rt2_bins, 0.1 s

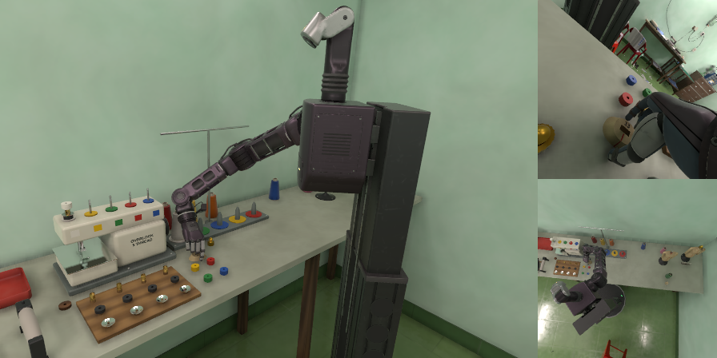R 439 -153 14, -1 2 -100, -58 81 2, 34, tips 13 6 105, 13 69 106, 6 36 62, -8 34 55, -18 33 50. Base. Camera 189 867 625, 2 -95 -30, -100 -3 5

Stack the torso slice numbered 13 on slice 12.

0 128 128 128 128 128 128 170 128 128 128 128 128 128 128 128 128 128 128 128 128 128 127 128 128 128
